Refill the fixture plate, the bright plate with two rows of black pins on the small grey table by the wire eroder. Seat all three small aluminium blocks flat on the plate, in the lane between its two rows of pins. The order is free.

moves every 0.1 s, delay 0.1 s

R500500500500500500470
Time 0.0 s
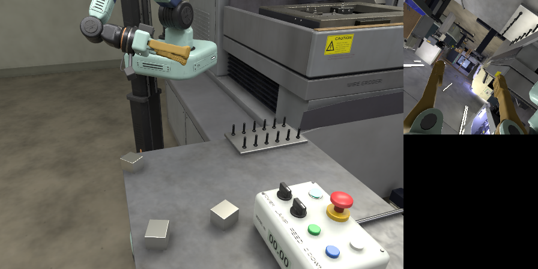C529 R491549437596528499489538592100e455496466

R500503500500499502500
R499508499499498504500
R498515499498496508500
R497522498498494512500
R495527497497493515500
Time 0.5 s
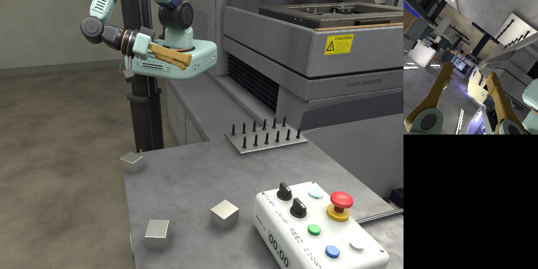C529 R490553437593536503482539590070e455496465

R493528495496493517500
R492527494495493517500
R491527492495493517500
R489525490494493517500
R487524489493493516500
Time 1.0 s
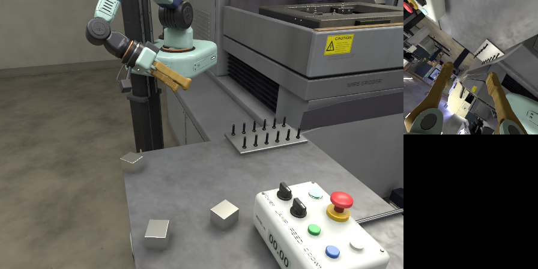C529 R486568433578562511459537583070e458498462

R487522487493492516500
R487520486492492516500
R487518484491493516500
R487517482491493515500
R487514480491492515500
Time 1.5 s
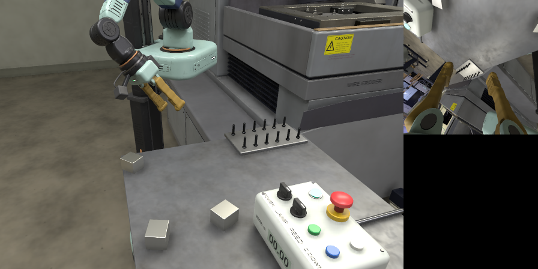C529 R479579426555583510438533571070e462500459

R487513478490492514500
R487511477489492514500
R488509476489492514500
R490506474488492513500
R491504472488492513500
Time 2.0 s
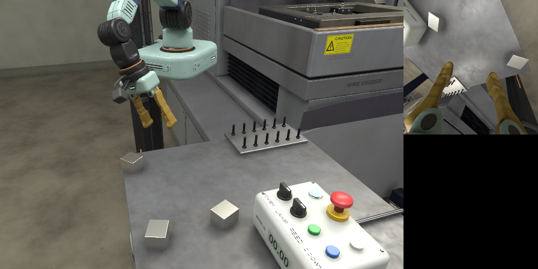C529 R473585414532595500420527554070e465502456

R492502471488492513500
R494500470488492512500
R496498469487492511500
R497496469486491511500
R499494469486491511500
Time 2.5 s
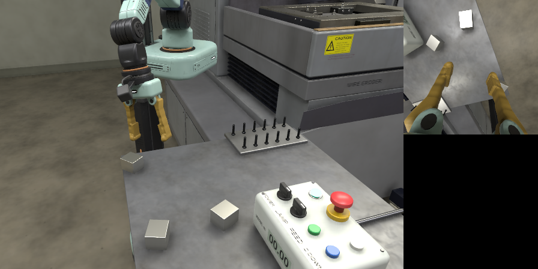C529 R469586398512598482408518535070e470504453

R502492468487491510500
R504490467486491509500
R506488467486491509500
R507487469486491509500
R509486471487491508500
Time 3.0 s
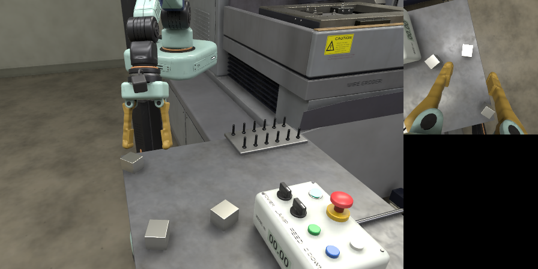C529 R471580381500591459401507516070e474506451

R509488477489493506500
R507491483491495504500
R505494490494497502500
hold
hold
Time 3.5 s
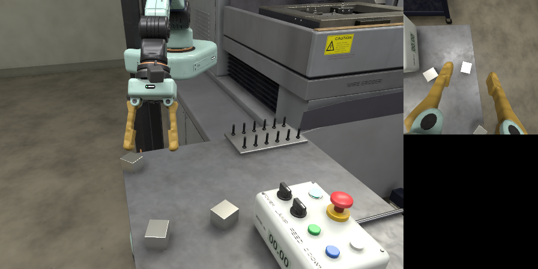C529 R475576371498584445400500505070e478507451

R500500500500500500500
R500502500
R500507500e500507500
R500513500e500514500
R500519500e500519500
R500524500e500522499
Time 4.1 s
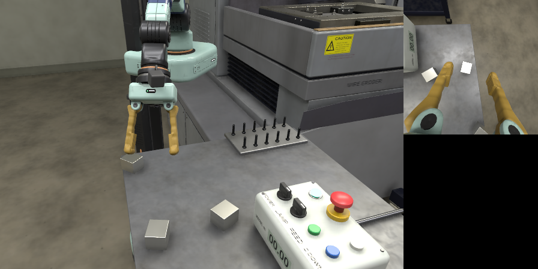C529 R475580371498584445400500505070e478512451

R500527501e500523499
R500524500e500522500
R500520500e500521500
R500520500e500521500
R500521500e500521500
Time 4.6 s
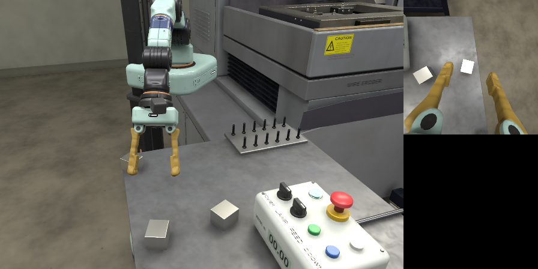C529 R475591371498584445400500505070e478522450

R500521500e500521500
R500520500e500521500
R500520500e500521500
R500521500e500521500
R500521500e500521500
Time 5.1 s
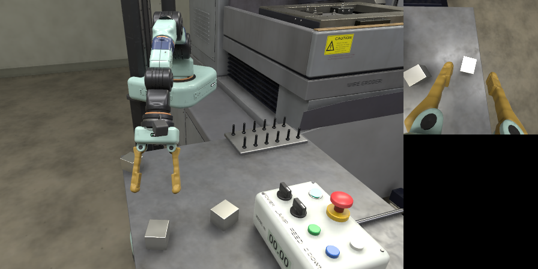C529 R475603371498584445400500505070e478533450

R500521500e500521500
R500518500e500520501
R500513500e500517502
R500506500
hold
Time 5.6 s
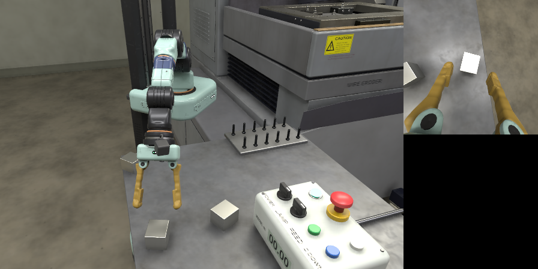C529 R475612371498584445400500505070e478544451

hold
hold
hold
R500507497
R500513492
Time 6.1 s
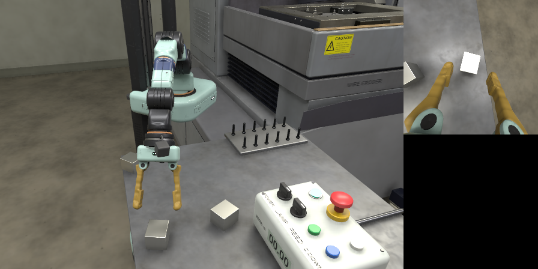C529 R475613371498584445400500505070e478544451

R500520489
R500523487
R500521489500500501500
R500515492500500501460
R500508496500500500460
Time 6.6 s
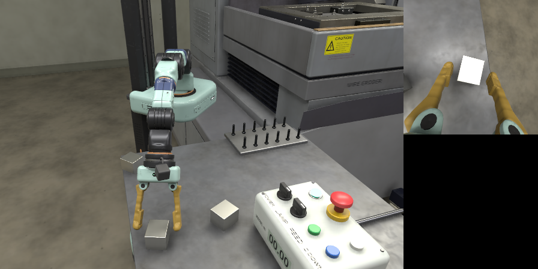C529 R475623366497584446400499505070e478557446

R500504498500500500460
hold
R500500500500500500460
R500500500500500500490
R500500500500500500490
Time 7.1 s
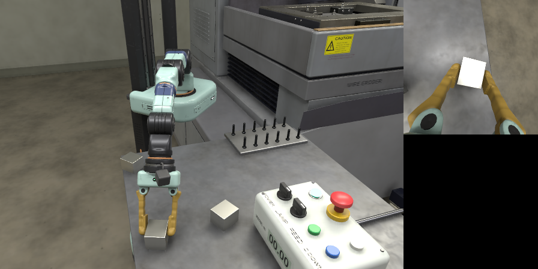C529 R475625365497584446400499505043e478561446

R500500500500500500490
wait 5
R500491500
R501482501
R504472505
R509468511499499500500
R516474519
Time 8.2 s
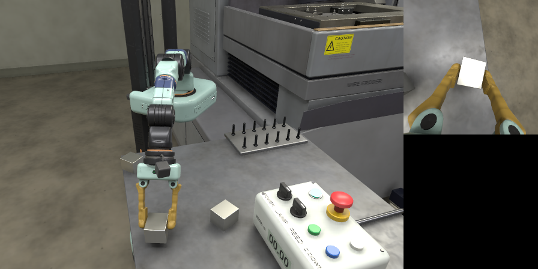C529 R476618365497584446400499505043e478556447

R522483527500498500500
R528491534501496499500
R532495538501495499500
R534497541501495500500
R535498542501495500500
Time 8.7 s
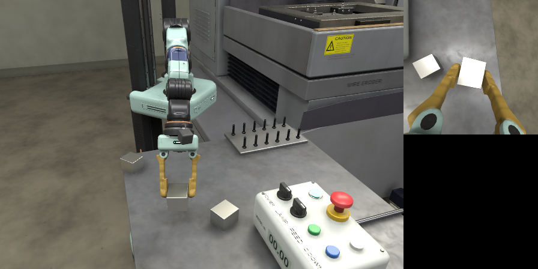C529 R488610380500584445400500500043e483535457

R536498542501495500500
R536498542501494500500
R536499542501494499500
R535500543501495499500
R535500543501495499500
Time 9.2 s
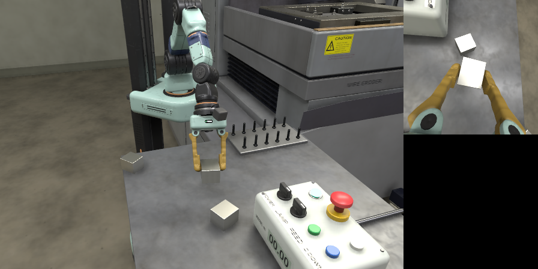C529 R506608401504584445400499491043e490524469

R536500543501494499500
R535500543501494500500
R535500543501494500500
R535500543501494499500
R535499542501494499500
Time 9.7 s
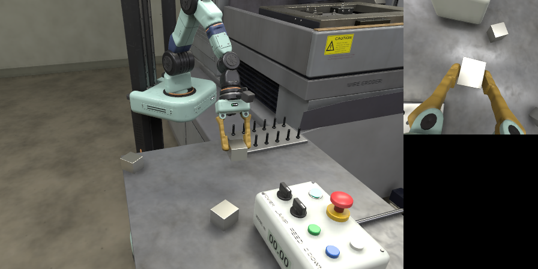C529 R526607426510584446402499481043e497519483

R535499542501494499500
R535498542501494500500
R535498542501494500500
R536498542501494499500
R536498542501495499500
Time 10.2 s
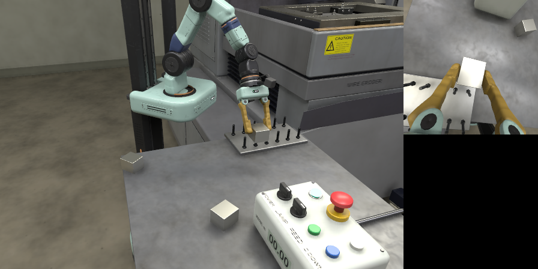C529 R542606446514584447404499472043e501519491

R535498542501495500500
R535498542501494500500
R535499542501494499500
R534501541501495499500
R531503537
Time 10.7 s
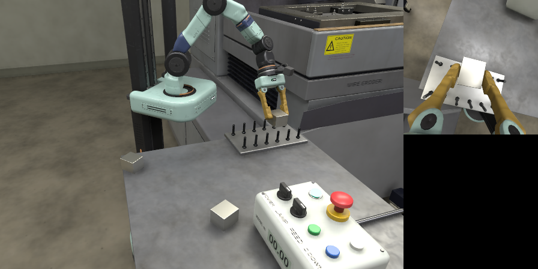C529 R563605471520584449407499463043e512525501

R523507527501498499500
R514509517
R506506508
R502502502500499500500
hold
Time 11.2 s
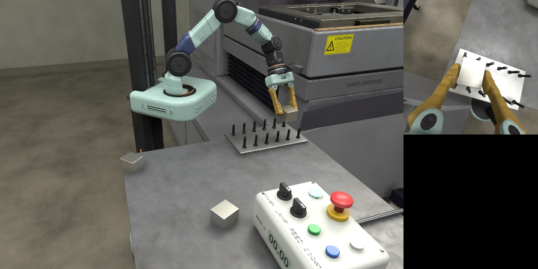C529 R571608481521584450408500461043e517529505

hold
R500504500
R500510500
R500517500
R500521500
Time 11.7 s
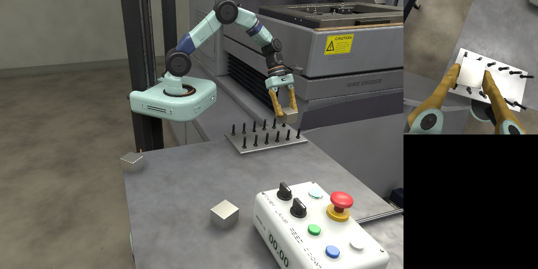C529 R571611481521584450408500460043e519531505

R499521500
R499517500
R499513500
R500510500500500500515
R500505500500500500510
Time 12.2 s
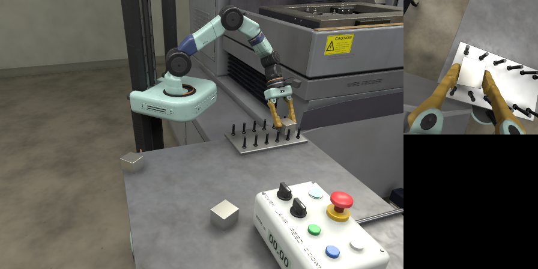C529 R571620481521584450408500460043e522535506

hold
hold
hold
hold
hold
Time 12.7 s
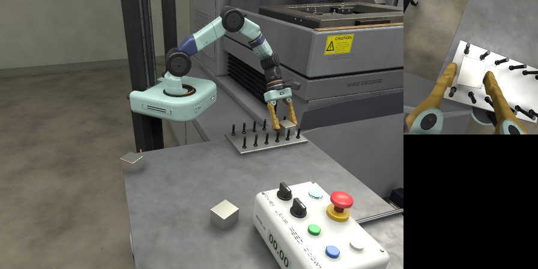C529 R571622481521584450408500460053e523536506

hold
R500491500
R500481500
R498467498
R495459493500499500500
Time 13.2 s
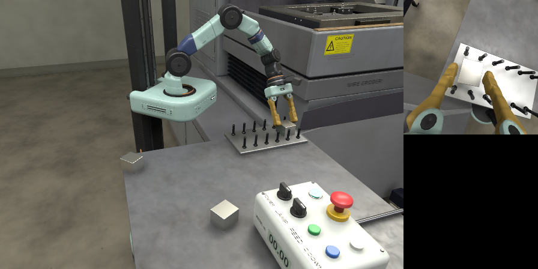C529 R571616481521584450408500460053e521534505

R487462480501498500500
R478472467501497501523
R472485458500496501500
R469495455500496501500
R468500454500496501500
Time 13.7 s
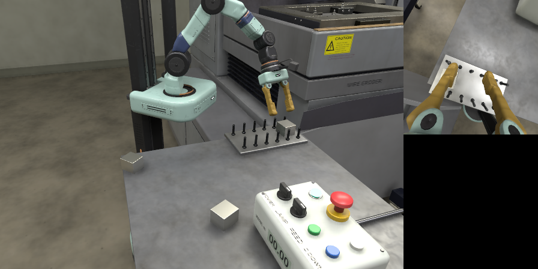C529 R562602466524585453411500455058e508522499

R468501454500496502500
R468501455500496502500
R469501455501496501500
R470500457501496501500
R472500459500496502500
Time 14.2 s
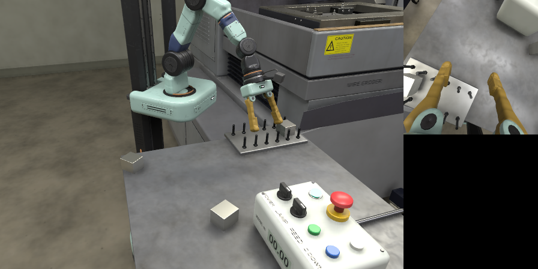C529 R545602442527587458415501447076e498518489

R475499463499497502500
R478499467499497501500
R478499468500497501500
R476500466500497501500
R473501461500497501500
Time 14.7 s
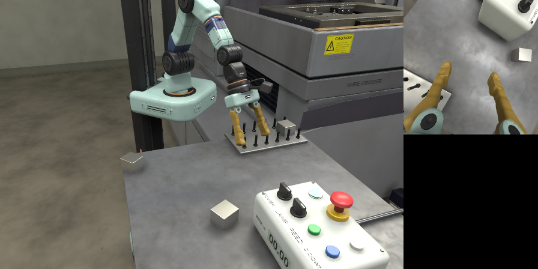C529 R533602424528587461419500442076e493519481

R470501457500497501500
R468501455501496501500
R467502455501496502500
R468503454500496502500
R470505454500496501500
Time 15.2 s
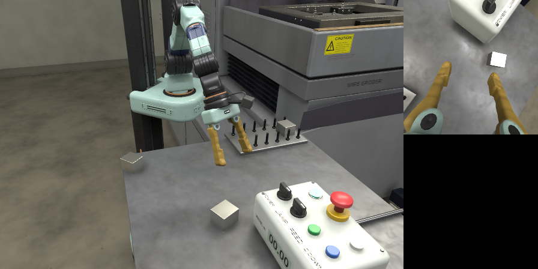C529 R518603402530589465424501436076e489525467

R475511458500497501500
R481516463499498501500
R490519474
R496518485499500501500
R500511493
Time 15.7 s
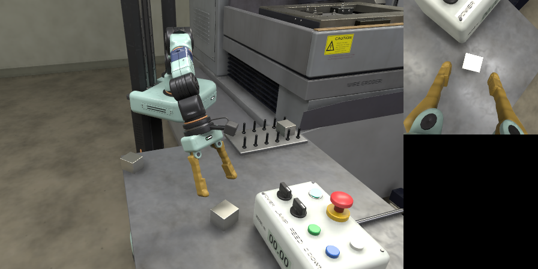C529 R508610384531589467427501432076e484542452

hold
R500501499
hold
hold
R502507498
R504515495
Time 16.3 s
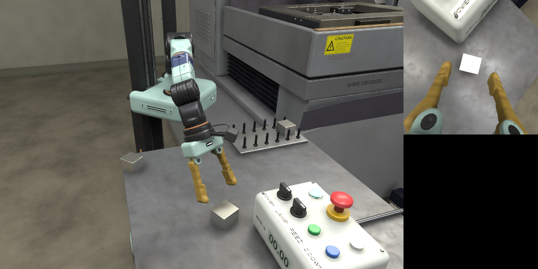C529 R508612382531589467427500432076e485545451

R506522492
R507525492
R506522493
R504516495500500500460
R502509497500500500460
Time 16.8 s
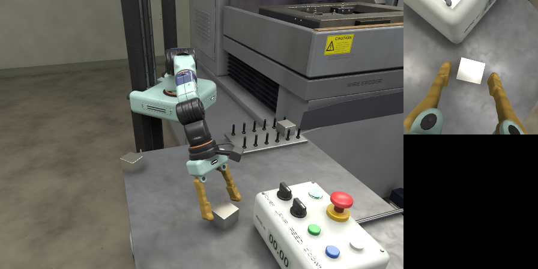C529 R511622379531589467427500432076e486556447

R501504498499500500460
hold
R500500500500500500460
R500500500500500500490
R500500500500500500490
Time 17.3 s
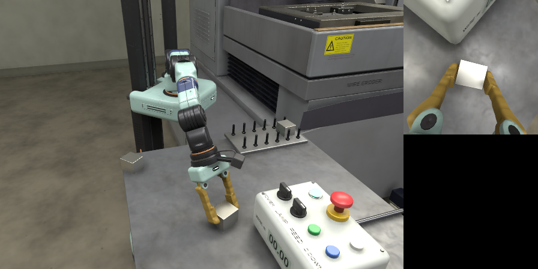C529 R512625378531589467427500432049e487559447

R500500500500500500490
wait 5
R500490500
R500480501
R502466503
R505458507
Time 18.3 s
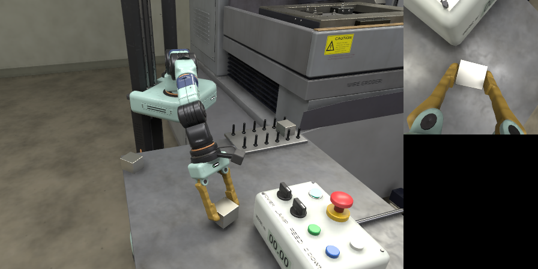C529 R512621378530589467427500432049e487556447

R511464517500501500500
R518478527500503500500
R524488536500504500500
R528494542501504500500
R530497546501505499500
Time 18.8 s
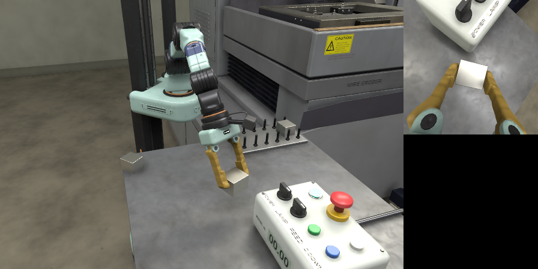C529 R519606389529589465424499435049e490537456

R530498548501505499500
R528498549501505500500
R527499550501505500500
R525499550501505499500
R523499550501505499500
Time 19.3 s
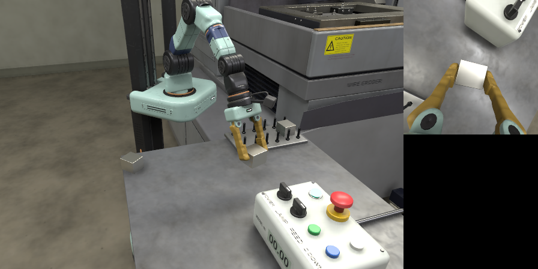C529 R534605414525589462418498443049e496525472

R520499550502505500500
R519499550502505500500
R517500552501505499500
R516500554501505499500
R516500555501505500500
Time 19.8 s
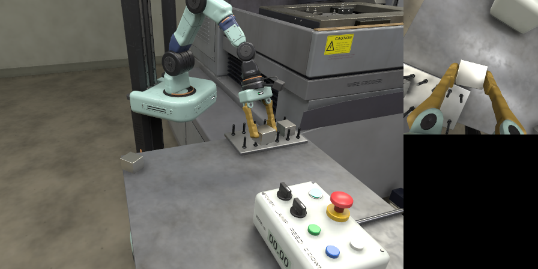C529 R544604440522589460413499451049e499519486

R515501555501505500500
R514503553502505500500
R513505548502504500500
R510509536
R506511522501501499500
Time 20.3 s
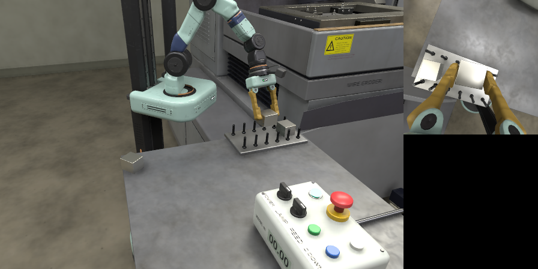C529 R552605468518589458409499459049e503519497

R502508510
hold
hold
hold
R501505501
